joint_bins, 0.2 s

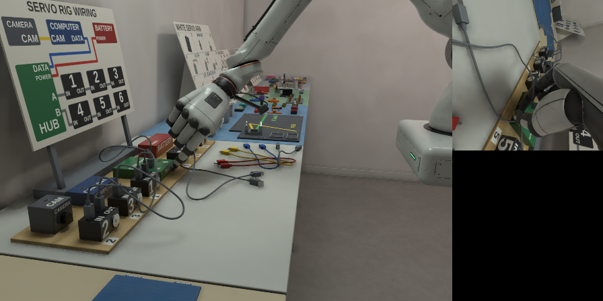R joints 7 38 105 -82 -48 11, 726 67 54, 61 0 -79, -1 100 0, 0, tips 33 58 176, 31 89 179, 8 53 98, -14 52 85, -30 52 79. Torso joints 584. Base. Camera 393 976 344, 22 -94 -28, -97 -23 1

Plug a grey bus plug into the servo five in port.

128 129 129 138 126 116 0 128 128 128 128 128 128 128 128 128 128 128 128 128 128 128 128 128 128 128
